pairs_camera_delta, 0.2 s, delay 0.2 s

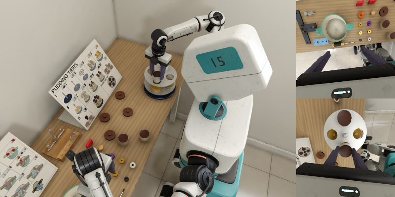R 50 -129 1287, 0 59 80, 84 44 -32, 52. L -162 322 834, -1 60 80, 38 -74 55, 128. Base. Camera 1123, 1 -60 -80

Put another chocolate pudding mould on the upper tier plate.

R: position x=-1 y=+7 z=+10 grip=-10 | L: position x=+0 y=+0 z=+0 | base forward=+0 left=+0 turn_left=+0.0
